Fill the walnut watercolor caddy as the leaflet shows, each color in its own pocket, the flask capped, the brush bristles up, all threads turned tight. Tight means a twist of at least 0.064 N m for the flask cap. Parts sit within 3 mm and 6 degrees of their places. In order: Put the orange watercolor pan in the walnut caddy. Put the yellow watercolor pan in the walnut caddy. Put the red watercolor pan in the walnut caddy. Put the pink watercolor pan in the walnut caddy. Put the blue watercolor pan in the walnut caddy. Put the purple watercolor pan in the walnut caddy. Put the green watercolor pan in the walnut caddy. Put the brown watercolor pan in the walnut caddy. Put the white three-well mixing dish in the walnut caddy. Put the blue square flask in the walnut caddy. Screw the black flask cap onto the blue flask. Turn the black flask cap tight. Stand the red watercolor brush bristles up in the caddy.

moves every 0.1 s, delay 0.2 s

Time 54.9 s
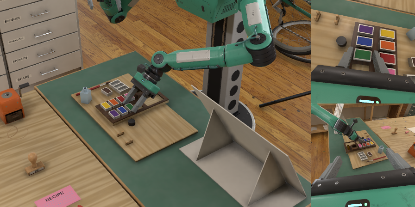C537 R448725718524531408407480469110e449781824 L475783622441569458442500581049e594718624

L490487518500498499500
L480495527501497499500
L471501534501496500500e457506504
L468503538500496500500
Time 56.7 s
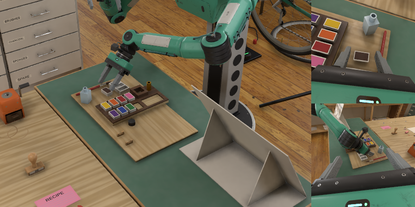C537 R447725718524531408407480469110e449781824 L449781654448570452432501574060e556723633

L500508498
L499511498
L499510499
L500508499
L500505499
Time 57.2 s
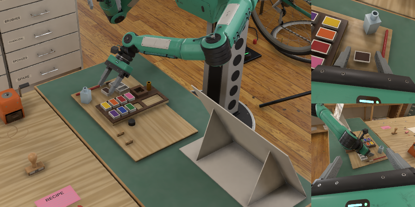C537 R447725718524531408407480469110e449781824 L449785653448570452432501574060e555726634

L500503500
hold
hold
L501498500500500500472
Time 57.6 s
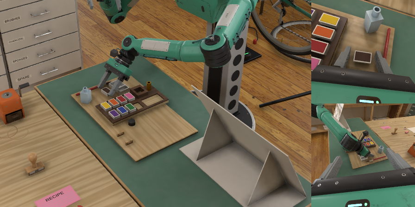C537 R447725718524531408407480469110e449781824 L448788653448570452432501574060e555727634

hold
hold
hold
L501498501
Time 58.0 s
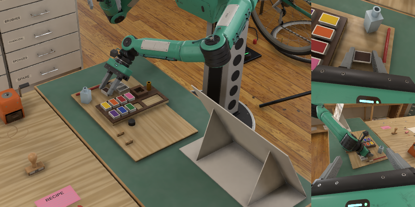C537 R447725718524531408407480469110e449781824 L448787653448571452432501574041e555727634

L501493501
L502486500
L507478495501500500500
L514475489502501500500e518484490
L524478481503503499500e530481486
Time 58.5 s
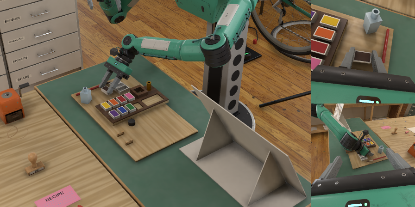C537 R447725718524531408407480469110e449781824 L449785653448570452432501574041e556725633

L532485475504504499500e540484485
L537492472504504499500
L537497471504504499500
L537500471504504498500
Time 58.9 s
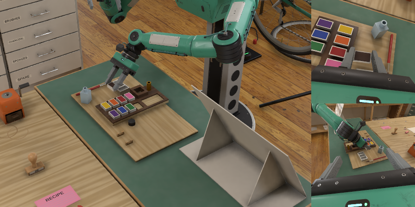C537 R448725718524531408407480469110e449781824 L459776644447573457435498576041e573718626

L536501471504503498500e546492494
L534503474504503499500e541493497
L529505478503503499500e534496499
L519506486502502499500e521499500
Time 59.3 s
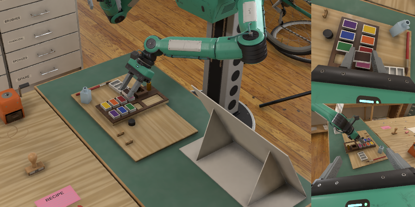C537 R448725718524531408407480469110e449781824 L474777632447577464439495579041e592715624

L509505493
L503503498
hold
hold
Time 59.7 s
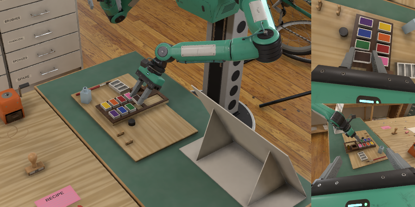C537 R448724718524531408407480469110e449781824 L481779626447578468441493581041e598715624

L501498501500501500500
hold
hold
L500499501
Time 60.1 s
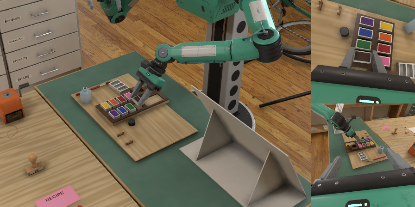C537 R448725718524531408407480469110e449781824 L481779626447578468442493581041e599715624

hold
L500499502
L500499502
hold
L500499501
hold
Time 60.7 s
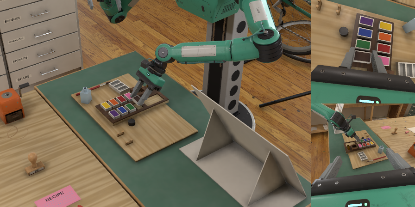C537 R448725718524531408407480469110e449781824 L481779626447578468442493581041e599715624

hold
L500500501
L500502501
L500504501
L501505500
L501505500
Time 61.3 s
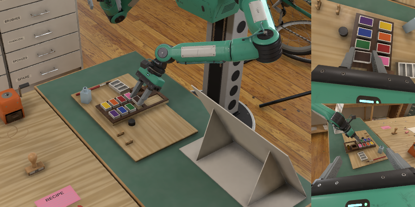C537 R448725718524531408407480469110e449781824 L481780627447578468442493581041e598715624

L501505500
L500503500
L500501500
L501500500496500502500
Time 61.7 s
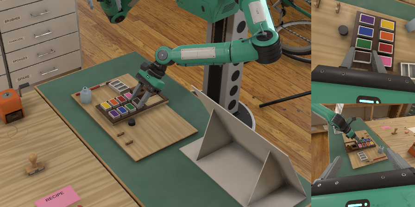C537 R448725718524531408407480469110e449781824 L481782626447578468442493581041e598716624

L501501501491500504500
L501501502491500504500
L500501502493500503500
L500500501
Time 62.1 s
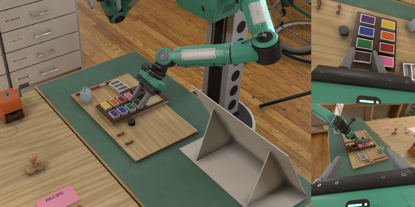C537 R448724718524531408407480469110e449781824 L481783626444574462442498582041e599719624

L500501501498500501510
L501500501499500500507
hold
hold
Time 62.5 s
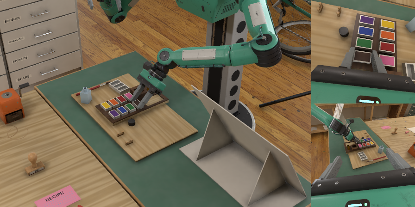C537 R448725718524531408407480469110e449781824 L481784626442571459442500582051e599720624

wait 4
L501499500
hold
hold
hold
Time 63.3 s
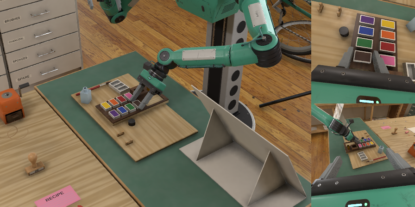C537 R448725718524531408407480469110e449781824 L481784626443571459442501582048e599720624

L501493502
L501486503e498492499
L499478510500499500500e496489498
L496476519500499500540e489492499
L489480530501498500500e479495499
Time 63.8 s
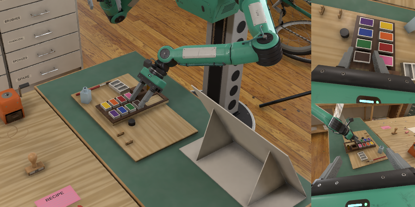C537 R448725718524531408407480469110e449781824 L481779628443571459442500581048e599717624

L483486538501498499500
L480494543500497499500
L479499544500497499500
L479505543500497499500e454510507
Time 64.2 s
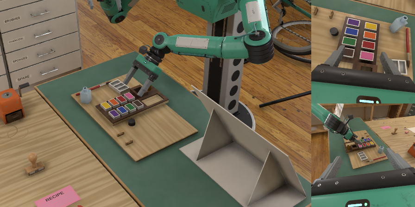C537 R448724718524531408407480469110e449781824 L476773640444572458440500580088e591716624

L479508542500497500500e453510510
L481512538501497500500e459513511
L485515532e466515512
L491514520500499500500e479511508
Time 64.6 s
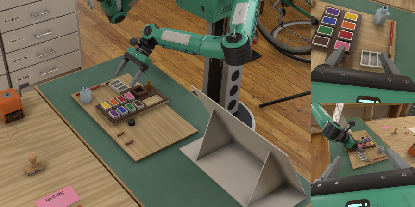C537 R448725718524531408407480469110e449781824 L467776657447572455436501577088e573720627

L496510510
hold
hold
L501499500
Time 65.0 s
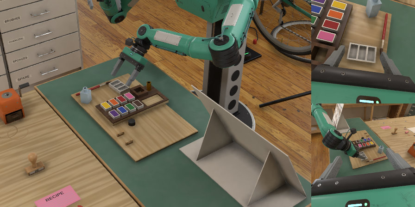C537 R448725718524531408407480469110e449781824 L464782665448572455435501576088e562725631

hold
L501500500
L500503500
L500507499
L499510499
L499510498
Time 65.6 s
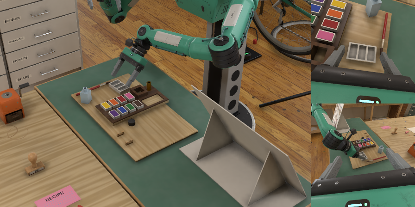C537 R447725718524531408407480469110e449781824 L463782664448572455435500576088e563726631

L499508499
L500506499500500500482
L501503500
hold
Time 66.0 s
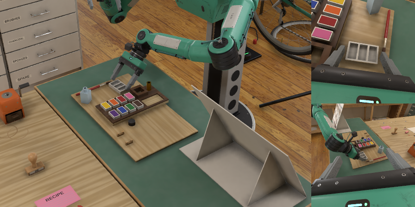C537 R447725718524531408407480469110e449781824 L463786664448572455435500576088e562728631

hold
L501499500
L501494500
L502486500500499500500
L504475498500495500500
